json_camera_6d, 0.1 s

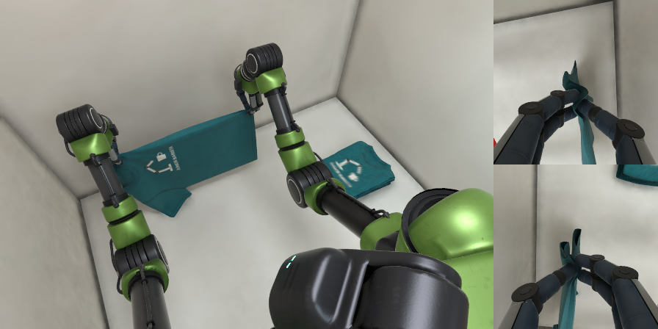R 7 -182 1069, 3 58 81, 64 61 -47, 0, tips 0 -6 145, 12 7 146, -12 8 146. L -380 -17 969, 4 58 81, -21 -79 58, 0, tips 0 10 145, 12 -4 147, -12 -3 146. Base. Camera 1107, -4 -58 -82
{"right": {"position": [0.007, -0.182, 1.069], "rotation": [0.769, -0.533, 0.352, 0.638, 0.614, -0.465], "gripper": 0.000, "thumb": [0.000, -0.006, 0.145], "index": [0.012, 0.007, 0.146], "middle": [-0.012, 0.008, 0.146]}, "left": {"position": [-0.380, -0.017, 0.969], "rotation": [-0.978, 0.188, -0.091, -0.206, -0.791, 0.576], "gripper": 0.000, "thumb": [0.000, 0.010, 0.145], "index": [0.012, -0.004, 0.147], "middle": [-0.012, -0.003, 0.146]}, "base": [0.000, 0.000, 0.000]}

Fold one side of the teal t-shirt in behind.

{"right": {"position": [-0.001, -0.210, 1.058], "rotation": [0.769, -0.534, 0.351, 0.638, 0.615, -0.463], "gripper": 0.000, "thumb": [0.000, 0.025, 0.123], "index": [0.012, -0.017, 0.132], "middle": [-0.012, -0.019, 0.132]}, "left": {"position": [-0.389, -0.044, 0.959], "rotation": [-0.978, 0.188, -0.091, -0.206, -0.792, 0.574], "gripper": 0.000, "thumb": [0.000, -0.022, 0.124], "index": [0.012, 0.022, 0.131], "middle": [-0.012, 0.021, 0.131]}, "base": [0.000, 0.000, 0.000]}
